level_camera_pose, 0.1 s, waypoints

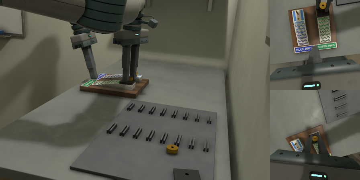R -4 273 1027, 0 100 0, -70 0 -72, 24. L -142 303 1119, 28 96 -7, -26 0 -97, 0. Base. Camera 338, 2 30 95, 100 -6 0
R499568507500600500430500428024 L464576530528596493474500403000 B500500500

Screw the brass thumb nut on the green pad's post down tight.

R499569507500600500405500469013 B500501500
